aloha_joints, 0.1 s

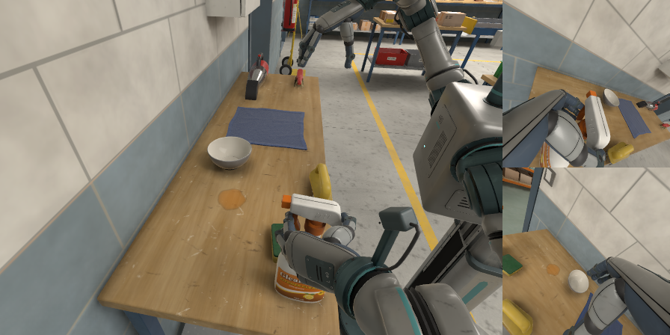R joints 144 35 85 102 82 96 -161, 432 -1 367, 0 0 -100, 92 38 0, 93, tips 15 -10 122, 21 103 119, 4 105 123, -13 105 119, -28 101 98. L joints 148 125 69 112 -23 -108 81, 364 380 229, -1 -93 -36, -95 -11 31, 70, tips 16 -6 123, 22 -93 122, 4 -90 123, -12 -91 119, -28 -91 103. Torso joints 745. Camera 369 676 553, 27 -74 -62, -93 -36 1
[2.579, 2.183, 1.204, 1.954, -0.406, -1.888, 1.407, 0.76, 0.016, -0.006, 0.123, 0.022, -0.093, 0.122, 0.004, -0.090, 0.123, -0.012, -0.091, 0.119, -0.028, -0.091, 0.103, 2.506, 0.617, 1.477, 1.784, 1.439, 1.674, -2.814, 1.00, 0.015, -0.010, 0.122, 0.021, 0.103, 0.119, 0.004, 0.105, 0.123, -0.013, 0.105, 0.119, -0.028, 0.101, 0.098, 0.745]

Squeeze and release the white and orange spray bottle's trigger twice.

[2.561, 2.184, 1.213, 1.952, -0.391, -1.902, 1.425, 0.60, 0.017, -0.046, 0.114, 0.021, -0.069, 0.123, 0.005, -0.079, 0.121, -0.013, -0.087, 0.119, -0.028, -0.088, 0.104, 2.507, 0.614, 1.478, 1.782, 1.439, 1.674, -2.813, 1.00, 0.015, -0.010, 0.122, 0.021, 0.103, 0.119, 0.004, 0.105, 0.123, -0.013, 0.105, 0.119, -0.028, 0.101, 0.098, 0.745]
